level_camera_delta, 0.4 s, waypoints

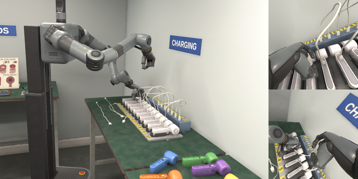R 90 286 1621, -9 100 2, 54 3 84, 6, tips 17 31 108, 25 62 109, 6 44 75, -13 41 66. L 61 538 1730, 15 97 -18, -85 3 -53, 11, tips 16 -26 108, 25 -63 109, 6 -44 67, -13 -42 60. Base. Camera 627, 1 25 97, 100 -5 0

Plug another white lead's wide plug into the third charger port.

R500499500500499500501t500500499i500500499m500500500r500500500 L477471518499500501505t501502500i500494500m500501507r500501506 B500500500
